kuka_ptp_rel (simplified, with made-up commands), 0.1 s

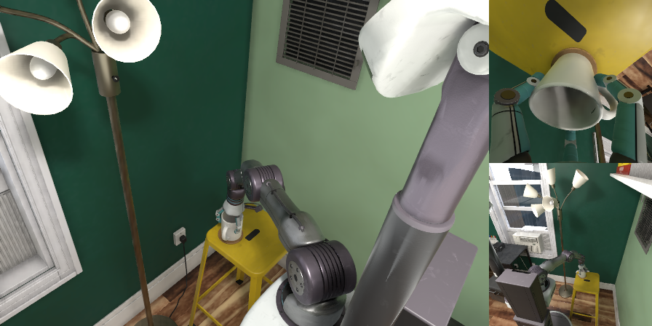R joints 30 87 47 38 -126, 506 -259 723, 12 -7 -99, -10 99 -8, 72, tips 0 -45 123, 35 20 123, -36 21 123. Torso joints 645. Camera -77 435 1653, 50 -63 -59, -75 -65 6

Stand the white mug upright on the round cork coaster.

PTP_REL {A1 -0.03, A2 0.38, A3 -0.78, A4 0.40, A5 0.03}
GRIP(57.0)
SET_thumb({thumb_x 0.0, thumb_y -4.7, thumb_z 0.7})
SET_index({index_x 6.0, index_y 3.0, index_z 3.0})
SET_middle({middle_x -6.0, middle_y 3.0, middle_z 3.0})
